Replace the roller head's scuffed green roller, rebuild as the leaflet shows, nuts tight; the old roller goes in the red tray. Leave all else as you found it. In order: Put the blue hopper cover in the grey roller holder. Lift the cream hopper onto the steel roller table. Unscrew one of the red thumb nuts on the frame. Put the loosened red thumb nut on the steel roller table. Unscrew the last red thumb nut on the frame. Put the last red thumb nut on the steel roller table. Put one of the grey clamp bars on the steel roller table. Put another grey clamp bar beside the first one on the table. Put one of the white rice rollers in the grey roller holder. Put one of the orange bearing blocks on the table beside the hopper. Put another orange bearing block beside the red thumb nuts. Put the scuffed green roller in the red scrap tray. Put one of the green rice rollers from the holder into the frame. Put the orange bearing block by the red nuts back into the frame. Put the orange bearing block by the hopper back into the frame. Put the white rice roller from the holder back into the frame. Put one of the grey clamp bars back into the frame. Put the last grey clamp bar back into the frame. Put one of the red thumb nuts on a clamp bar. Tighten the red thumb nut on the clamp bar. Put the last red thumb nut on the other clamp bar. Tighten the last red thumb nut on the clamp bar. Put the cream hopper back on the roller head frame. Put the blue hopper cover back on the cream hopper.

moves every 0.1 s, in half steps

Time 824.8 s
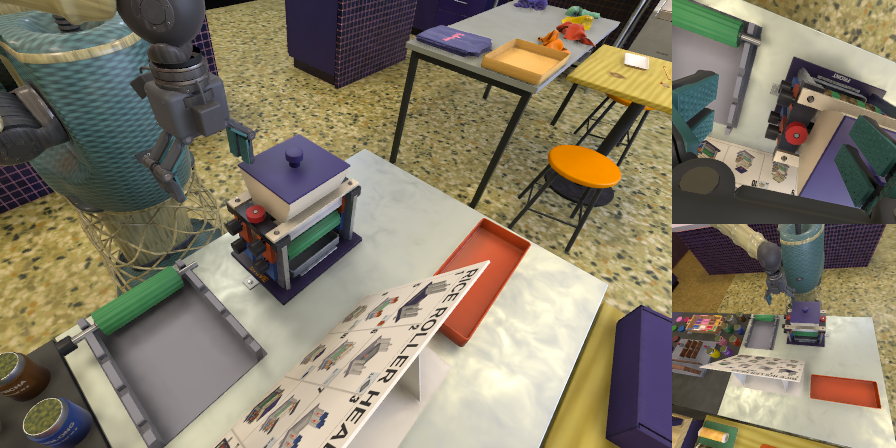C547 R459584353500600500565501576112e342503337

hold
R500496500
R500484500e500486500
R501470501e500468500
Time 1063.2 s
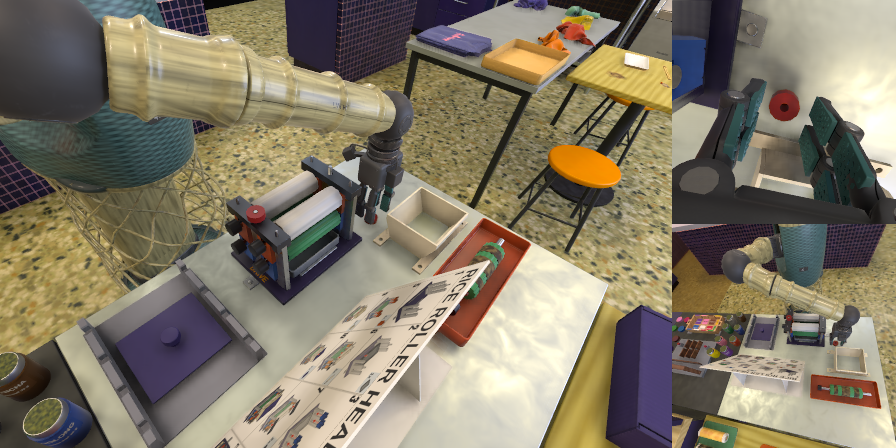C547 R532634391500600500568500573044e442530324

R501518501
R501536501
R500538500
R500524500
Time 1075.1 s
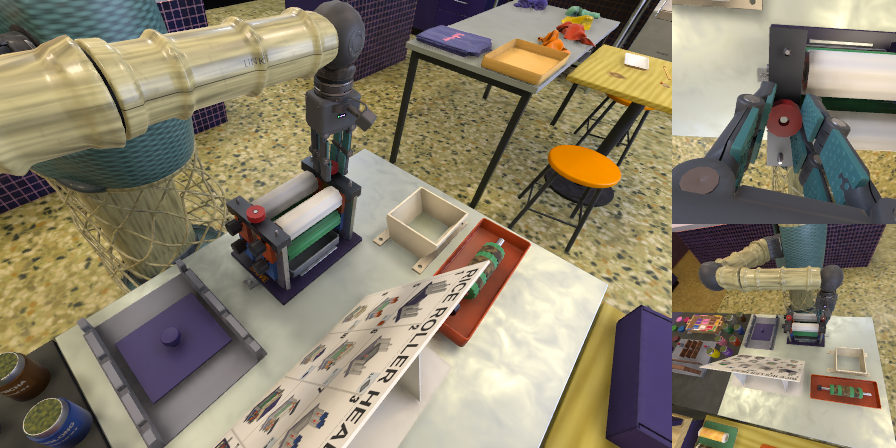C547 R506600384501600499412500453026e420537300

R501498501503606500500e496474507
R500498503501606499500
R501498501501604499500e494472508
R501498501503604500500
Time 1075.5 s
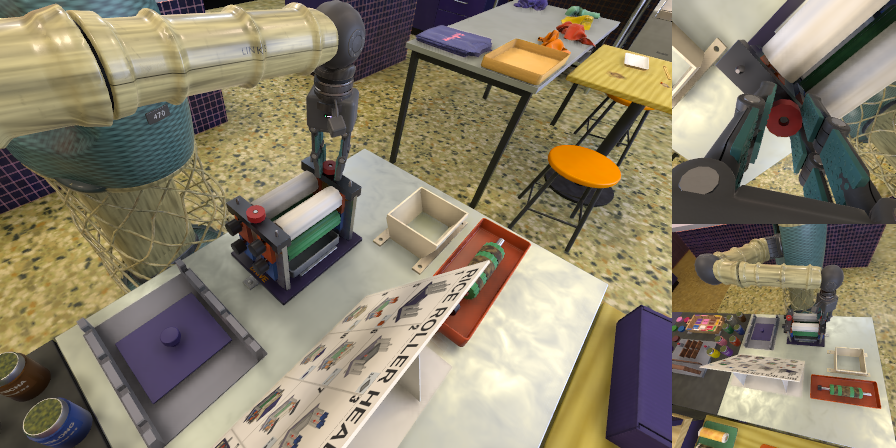C547 R506600384500600499404501529026e419531302

R501498501501604499500e493470510
R501498501501606499500e494470511
R501498501501606499500e493466513
R501498501501606499500e494466514
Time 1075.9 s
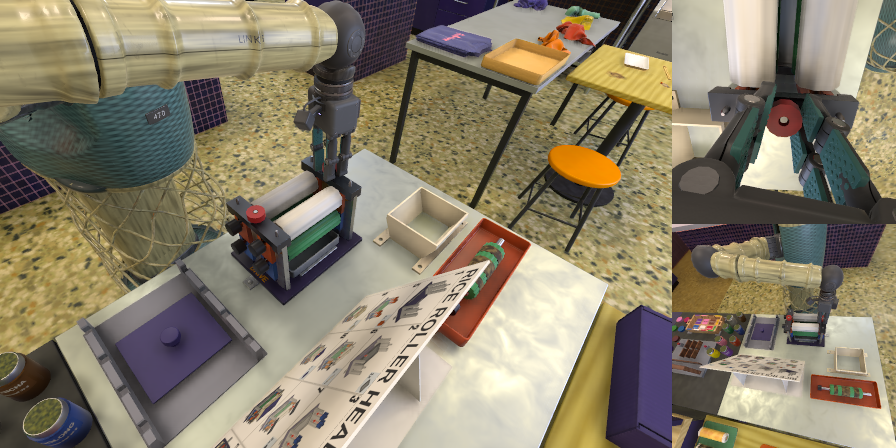C547 R506600385500600500453501588026e417524305

R501498501501604499500
R501498501501604499500e493462518
R501498501501608499500e493464518
R501498501501610499500
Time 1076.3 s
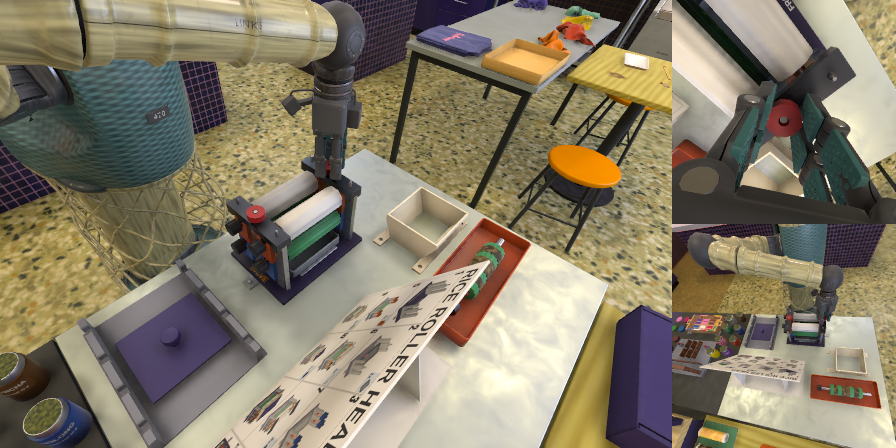C547 R506600385500600499529501596026e416515309

R501498501501610499500e492456524
R501496501501610499500e491460522
R501496501501610499500
R501496501501610499500e491452531
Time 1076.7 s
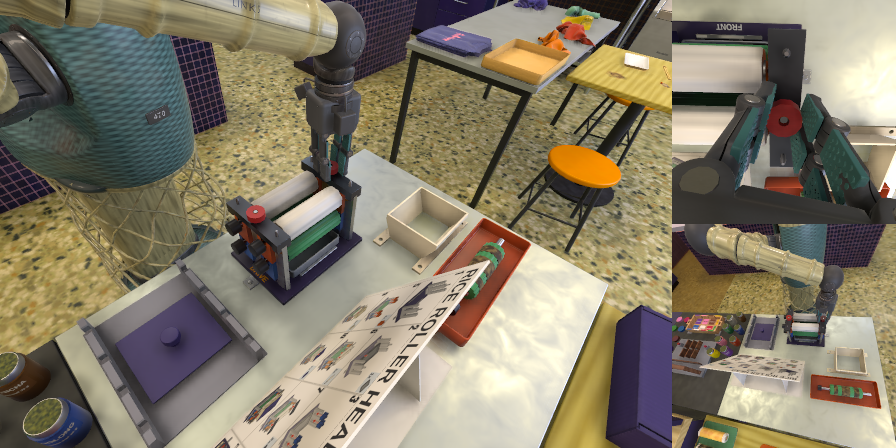C547 R506600385500600499590500544026e415505315

R501496501501610499500
R501496501501610499500e489450538
R501496501500610497500e491450542
R501496501500600497511
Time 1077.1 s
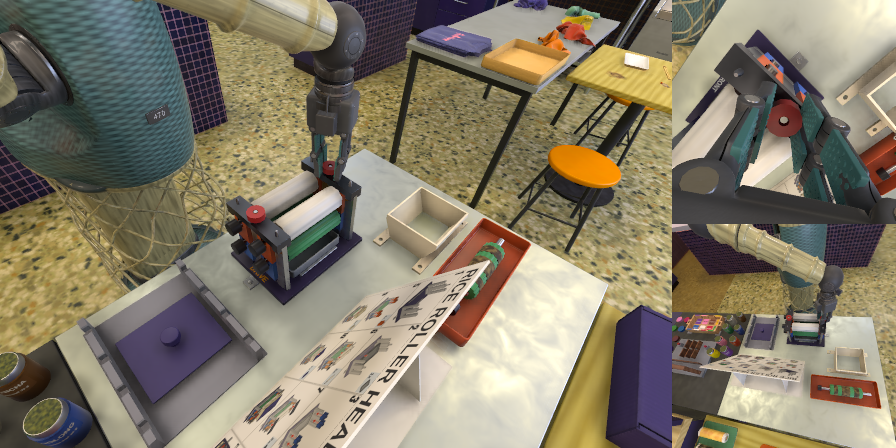C547 R506600385500600500596500474026e413495323

R501496501501560499500
Re496492507
hold
R500500497499500499500
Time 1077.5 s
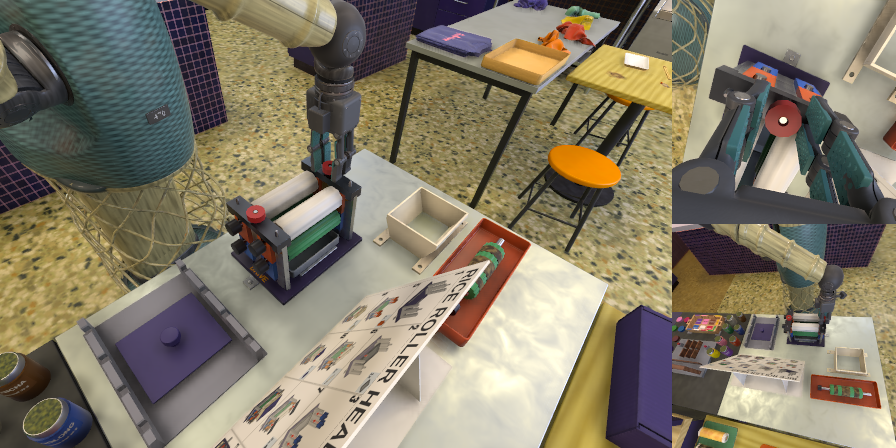C547 R506600385500600500580500440037e413491327

hold
hold
hold
hold
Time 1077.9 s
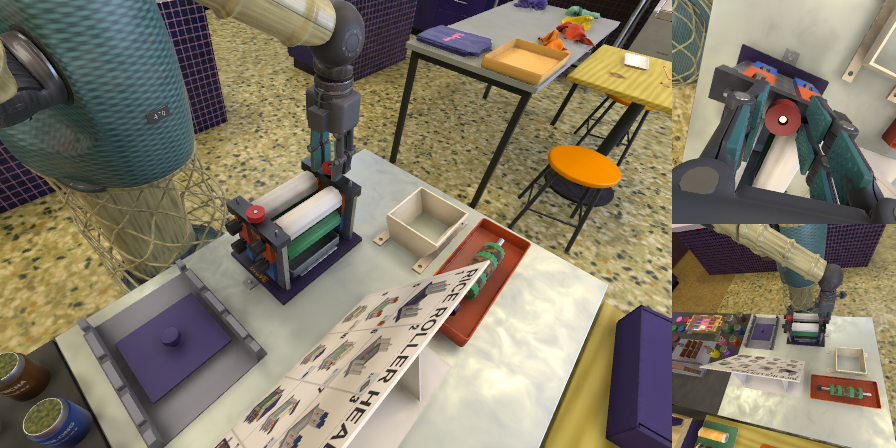C547 R506600385501600500580499440037e412491327

hold
R499500501500454500500e503526475
R499500501499406501500e507548452
R499502499499388501500
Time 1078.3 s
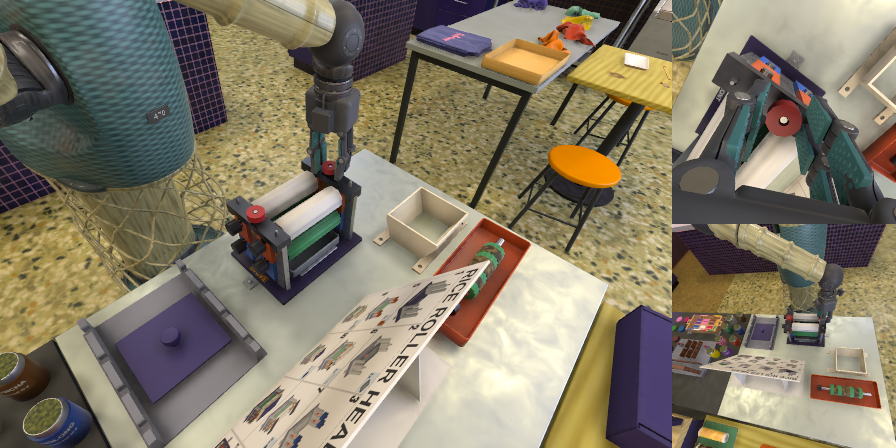C547 R506600385501600500596499470037e413496322

R500502500500390500500e508554456
R500500503500390500500e507556458
R500500500500388500500e508554462
R501500499500390500500e508548468
